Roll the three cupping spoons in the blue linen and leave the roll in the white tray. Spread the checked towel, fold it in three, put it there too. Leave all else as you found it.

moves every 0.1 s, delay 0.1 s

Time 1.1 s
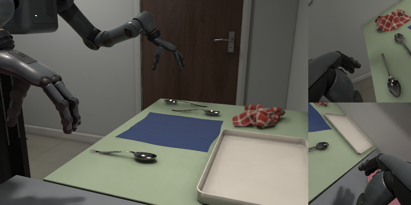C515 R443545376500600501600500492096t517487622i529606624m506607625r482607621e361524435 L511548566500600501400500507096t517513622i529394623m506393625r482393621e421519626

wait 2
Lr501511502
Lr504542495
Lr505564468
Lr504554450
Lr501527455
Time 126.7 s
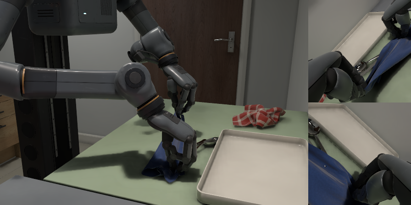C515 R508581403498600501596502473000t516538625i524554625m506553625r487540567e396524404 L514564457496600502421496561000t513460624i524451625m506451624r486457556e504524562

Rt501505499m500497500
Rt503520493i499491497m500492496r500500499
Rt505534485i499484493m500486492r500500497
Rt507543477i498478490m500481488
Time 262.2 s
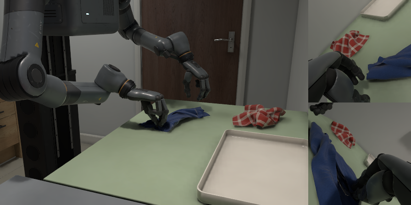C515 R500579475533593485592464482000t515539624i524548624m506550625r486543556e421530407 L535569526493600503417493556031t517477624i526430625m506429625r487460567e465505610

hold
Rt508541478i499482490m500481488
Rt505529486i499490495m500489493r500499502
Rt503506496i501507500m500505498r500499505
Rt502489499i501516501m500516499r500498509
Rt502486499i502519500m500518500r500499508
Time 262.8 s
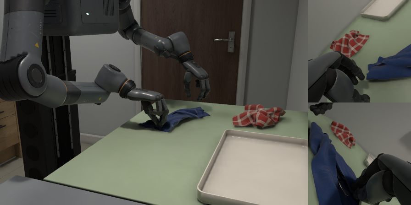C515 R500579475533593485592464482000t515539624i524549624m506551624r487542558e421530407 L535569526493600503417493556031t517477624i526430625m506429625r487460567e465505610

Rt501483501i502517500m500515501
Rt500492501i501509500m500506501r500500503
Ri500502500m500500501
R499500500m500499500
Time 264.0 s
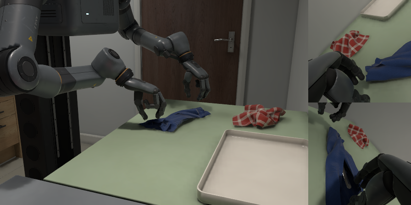C515 R492572478513599495599487503025t517526624i525567624m506568625r487540567e422524397 L535569526493600503417493556031t517477624i526430625m506429625r487460567e465505610

R495491507501482506500
R495492507501482506500
R495492507501483505500
R496492506501483505500
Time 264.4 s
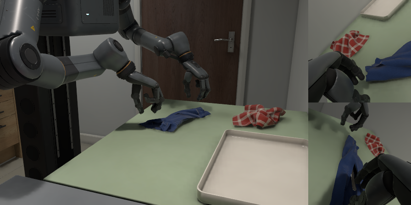C515 R489568481505600498595496530025t517526624i525567624m506568625r487540567e427518391 L535569526493600503417493556031t517477624i526430625m506429625r487460567e465506610

R497494505501486504500
R498496504500491503500
R498498502500495501500
R499499501
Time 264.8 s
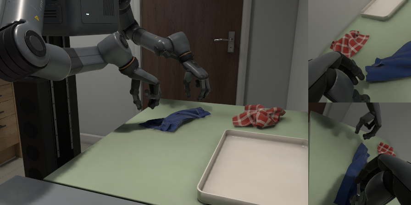C515 R488566483500600500589500546025t517526624i525567624m506568625r487540567e431514389 L535569526493600503417493556031t517477624i526430625m506429625r487460567e465506610

hold
hold
R501510502500498501500t500501500i500499500m500499500
R502520505500496501500e506502503
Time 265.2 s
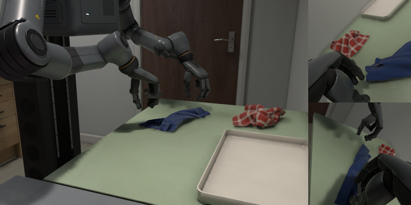C515 R488566484500600500588500547025t517526624i525567624m506568625r487540567e431514389 L535569526493600503417493556031t517477624i526430625m506429625r487460567e465506610

R503526507500494501500
R503529507500494501500
R501523504500496501500
R500515501
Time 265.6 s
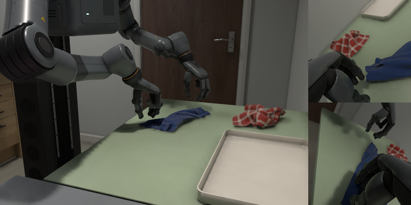C515 R489578486498600499584502554023t517527624i525567624m506567625r487540567e433516391 L535569527493600503417493556031t517477624i526430625m506429625r487460567e465506610

R500508500
hold
R499500500
hold
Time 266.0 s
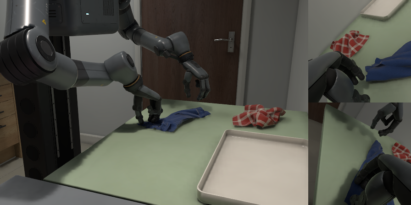C515 R488581486498600499583502555023t517527624i525566624m506567624r487540567e433517392 L535569526493600503417493556031t517477624i526430625m506429625r487460567e465506610

hold
R500502500
R500503500
R500503500
R500504500500500500500
hold
R499503499i500501501
Rm500501501
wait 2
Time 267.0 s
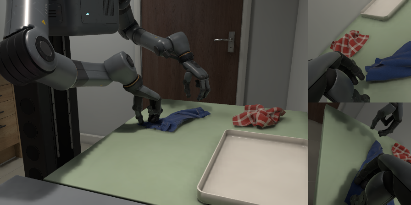C515 R489581486499600500584501555023t517527624i525566625m506566625r487540567e433517392 L535569526493600503417493556031t517477624i526430625m506429625r487460567e465506610

hold
R500503499500500500500i500502501
R500503499501500499500i500502500
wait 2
Rm500501500
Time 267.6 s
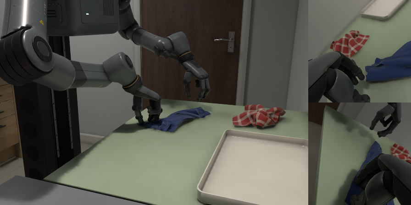C515 R489581486500600501584500555023t517527624i525567625m506566625r487540567e432517392 L535569526493600503417493556031t517477624i526430625m506429625r487460567e465506610

Ri500499500
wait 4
R500503500499500501500
hold
hold
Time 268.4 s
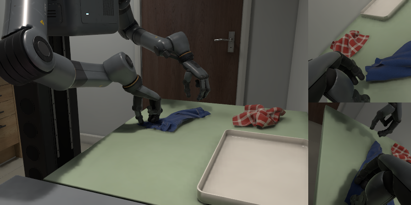C515 R489581486499600500584501555023t517527624i525567625m506567624r487540567e432517392 L535569526493600503417493556031t517477624i526430625m506429625r487460567e465506610

hold
Rt500505500i500495500m500496500
hold
Rt500505500i500495500m500495500
Rt500505500i500495500m500495500
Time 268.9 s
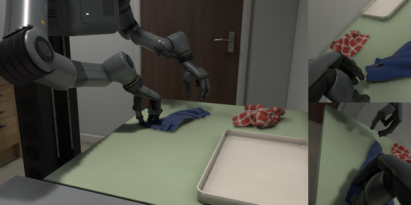C515 R489581487499600500584501555016t516530624i525562625m506563624r487540567e432517392 L535569527493600503417493556031t517477624i526430625m506429625r487460567e465506610

Rt500505500i500495500m500495500
R500503499t500505500i500495500m500495500
Rt500506500i499495500m500495500
Rt501506500i499495500m500495500
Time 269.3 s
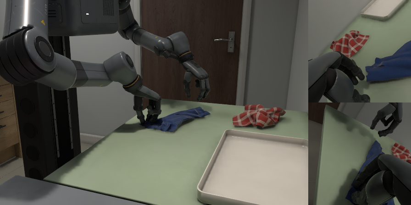C515 R488581487499600500584501555008t516534624i524558625m506558625r487540567e432517392 L535569527493600503417493556031t517477624i526430625m506429625r487460567e465506610

Rt501506500i499494500m500495500
Rt501507500i499494500m500495500
Rt500507500i499494499m500495500
R500503499t500503499m500494500
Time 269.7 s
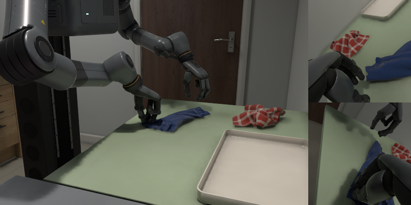C515 R488581487499600500583501555000t516538625i524553626m506553625r487540567e432517392 L535569526493600503417493556031t517477624i526430625m506429625r487460567e465506610

R500503499t502519493i499489496m500492496r500500498
Rt505533485i498481492m500486491r500500497
Rt507544476i498476488m500482487
Rm500482488r500500497
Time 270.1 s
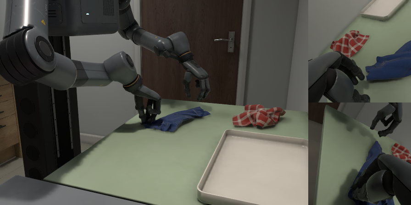C515 R488581487499600500583501555000t516539625i524552625m506550625r487541566e432517392 L535569527493600503417493556031t517477624i526430625m506429625r487460567e465506610

Rr500500497
Rt508542477
Ri498478489r500500497
Rr500500497
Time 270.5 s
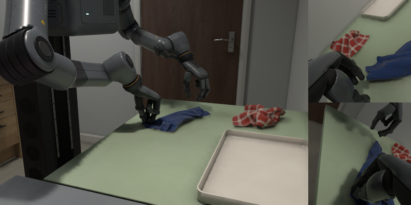C515 R488581486499600500584501555000t515540624i524550625m506550624r487541561e432517392 L535569527493600503417493556031t517477624i526430625m506429625r487460567e465506610

hold
Rr500501497
hold
R500499500
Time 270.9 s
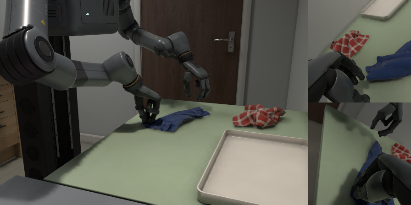C515 R488581486499600500584501555000t515540624i524550625m506550624r487541558e432517392 L535569527493600503417493556031t517477624i526430625m506429625r487460567e465506610

R501494499501500501500r500501499
R502489499502499503500
R502484498502499504500r500501499
R503481498502500504500
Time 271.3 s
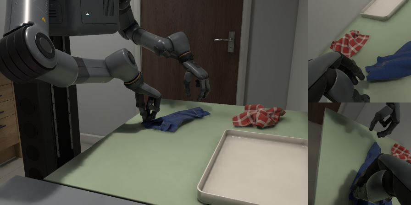C515 R489576486495600502583503556000t515540624i524550625m506550624r486542557e434515390 L535569526493600503417493556031t517477624i526430625m506429625r487460567e465506610

R503483499502500504500
R502487499502499503500
R501493499
hold
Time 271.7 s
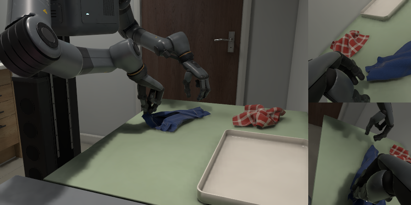C515 R490571486491599504582505556000t515540624i524550625m506550624r486543556e436511388 L535569527493600503417493556031t517477624i526430625m506429625r487460567e465506610

hold
hold
hold
hold
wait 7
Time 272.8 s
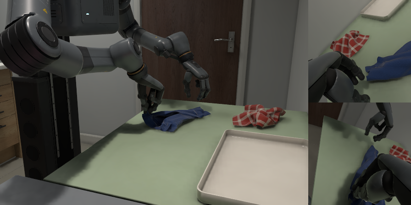C515 R490571486491599504582505556000t515541624i524550625m506550624r486543556e437512388 L535569526493600503417493556031t517477624i526430625m506429625r487460567e465506610

hold
hold
hold
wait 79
R506496497501499503500
